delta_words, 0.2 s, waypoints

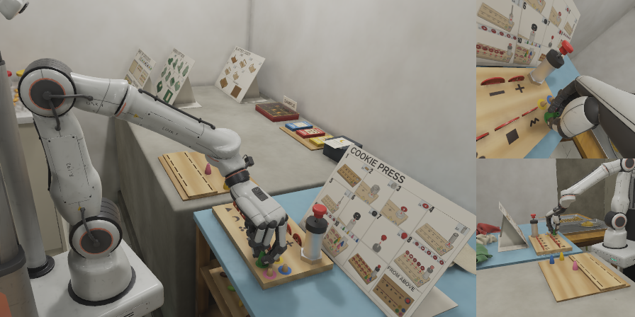R 98 644 778, -3 98 -17, 82 -8 -56, 8, tips 21 53 176, 34 82 178, 9 83 178, -14 61 80, -31 59 72. Base. Camera 1520, 2 44 90, 100 -6 0

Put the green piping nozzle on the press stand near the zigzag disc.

R down 2 tipaway 1 open 1t500499500i500501500m500501500r499500500l501500500
